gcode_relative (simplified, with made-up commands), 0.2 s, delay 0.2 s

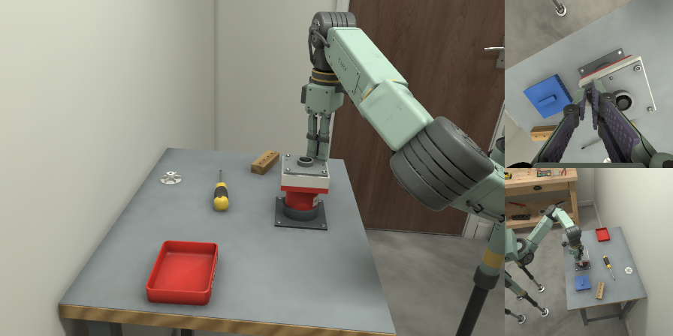R 573 -171 139, 0 0 -100, 58 81 0, 8. Base. Camera 804 616 473, -10 -90 -43, -99 9 4

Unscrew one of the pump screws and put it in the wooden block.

G91 G1 X-0.9 Y2.8 Z0.1 A0.2 B-0.1 C25.6 S5.9
